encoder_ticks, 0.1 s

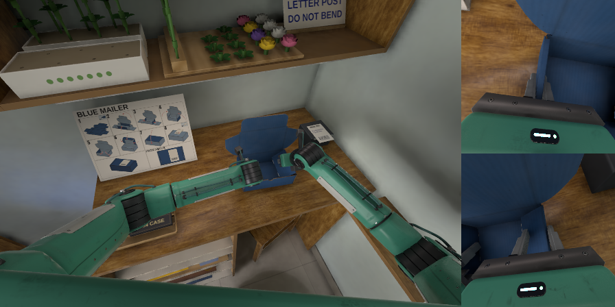R joints 32 31 -45 91 27 -62 28, 687 -192 69, 56 14 -81, 24 -97 0, 40. L joints 44 9 -74 79 11 -82 82, 633 -5 22, 53 15 -83, 25 -97 -1, 9. Torso joints 856. Base. Camera 132 4 743, 65 4 -76, 7 -100 0
2413,2395,1532,3083,2358,1339,2363,40,2544,2150,1207,2949,2168,1117,2983,9,856,0,0,2048

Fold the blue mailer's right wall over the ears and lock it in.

2406,2390,1529,3064,2353,1359,2360,32,2543,2149,1200,2948,2155,1120,2988,8,855,0,0,2048
